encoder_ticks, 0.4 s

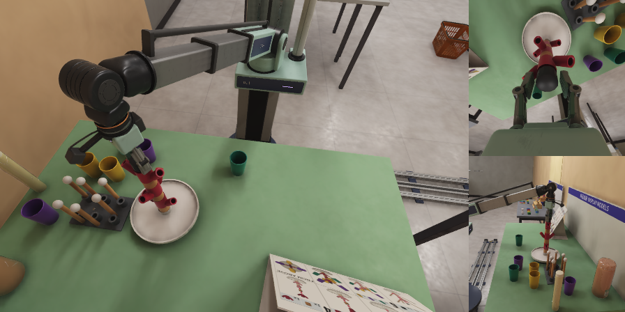R joints 20 110 215 215 0 -111 -167, 833 -283 337, -1 0 -100, -55 -84 1, 48. Torso joints 668. Base. Camera 1118 -15 815, -57 -6 -82, -13 99 2
2273,3303,215,215,2044,785,152,48,668,0,0,2048

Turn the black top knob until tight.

2272,3303,215,215,2043,786,152,34,668,0,0,2048
